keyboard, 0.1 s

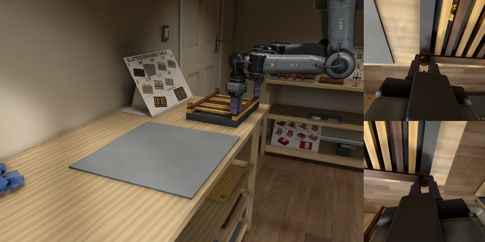R 382 394 1581, 0 100 0, 16 0 99, 23. L 228 394 1289, -1 100 0, 57 0 82, 25. Base. Camera 469, 0 32 95, 100 0 0

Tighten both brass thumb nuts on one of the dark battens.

R> e12 x23 L> e12 x25
